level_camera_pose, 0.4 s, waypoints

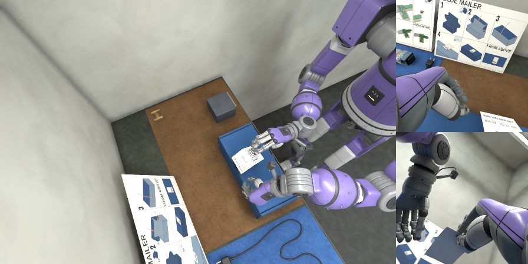R 139 785 308, -84 41 -36, -38 -91 -16, 0, tips 15 40 124, 21 51 125, 4 53 125, -12 47 120. L 100 831 200, -25 77 59, 58 -37 73, 5, tips 15 -37 124, 21 -57 125, 4 -58 125, -12 -58 121. Base. Camera 1020, -9 89 45, 99 10 0
R535696327416541464462409484000t500500500i500500500m500500500r500500500 L525708300475577559558463573005t500500500i500500500m500500500r500500500 B500500500

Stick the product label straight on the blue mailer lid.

R535697327416542464461409485000t501510497i499492497m500497498 L525708300474577559558463573005
